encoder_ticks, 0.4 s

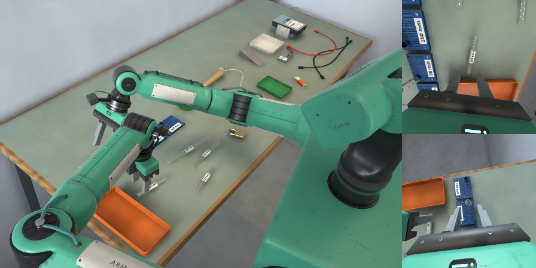R joints 55 31 -46 86 77 -86 -40, 680 -139 99, 9 49 -87, 98 -17 0, 40. L joints 83 4 -95 87 -97 84 -27, 530 -108 55, 0 0 -100, -93 36 1, 40. Torso joints 650. Camera 143 459 900, 27 -68 -68, -89 -45 10
2679,2399,1523,3025,2920,1071,1597,40,2991,2091,961,3037,947,3001,1737,40,650

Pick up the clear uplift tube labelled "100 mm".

2679,2399,1522,3024,2919,1071,1597,40,2974,2091,947,3030,931,2984,1734,40,650
